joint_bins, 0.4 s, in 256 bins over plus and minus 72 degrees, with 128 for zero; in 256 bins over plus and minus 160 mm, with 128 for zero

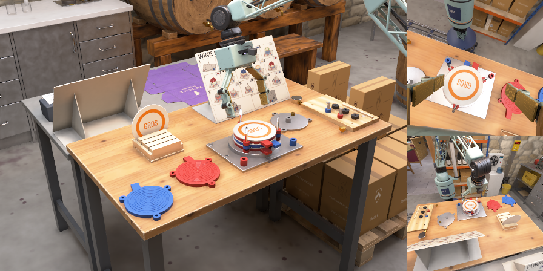R joints -23 44 74 9 84 9, 739 355 148, -40 0 -92, -17 98 8, 176. Torso joints 40. Camera -432 1356 899, 72 -49 -48, -57 -82 -2

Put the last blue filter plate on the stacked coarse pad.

120 127 126 128 124 95 255 128
